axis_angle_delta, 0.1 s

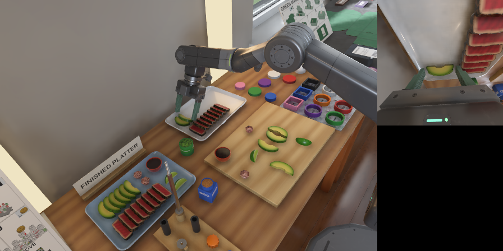R 826 72 34, 2 47 -88, -100 4 0, 77. Base. Camera 245 641 693, 53 -52 -67, -77 -63 -12

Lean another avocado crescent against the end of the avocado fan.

position: -1.6 -1.0 2.5; rotation: -0.99 -0.11 -0.01 0.9
base: 0.0 0.0 0.0
